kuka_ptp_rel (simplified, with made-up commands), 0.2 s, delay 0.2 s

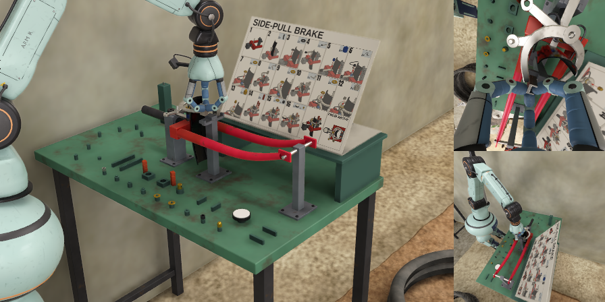R joints 36 21 93 6 60 -14, 396 -288 198, -3 2 -100, 91 -42 -3, 4, tips 0 -12 131, 10 7 132, -5 3 132. Torso joints 245. Base. Camera -912 -1121 826, 78 46 -43, 50 -87 -3

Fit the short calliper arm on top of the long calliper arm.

PTP_REL {A1 0.05, A2 0.23, A3 0.60, A4 0.06, A5 -0.82, A6 -0.16}
GRIP(0.0)
